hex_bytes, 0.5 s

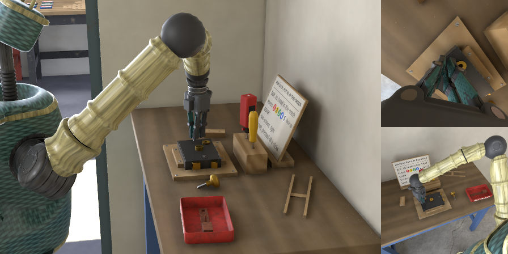R 21 776 1958, 0 100 0, 64 0 -77, 8. Base. Camera 852, 0 36 93, 100 0 0

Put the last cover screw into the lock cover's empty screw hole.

8097FF84D80180E7FFFFF800800800
